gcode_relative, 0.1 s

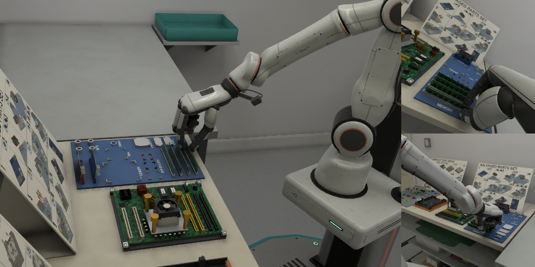R 422 -290 36, 21 -1 -98, 89 -42 20, 0, tips 21 52 176, 23 81 178, 9 62 103, -14 57 91, -30 56 82. Base. Camera 1209 690 791, -56 -66 -49, -80 60 11

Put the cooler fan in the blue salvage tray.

G91 G1 X-0.6 Y-0.1 Z7.7 A0.0 B0.0 C0.0 S0.3
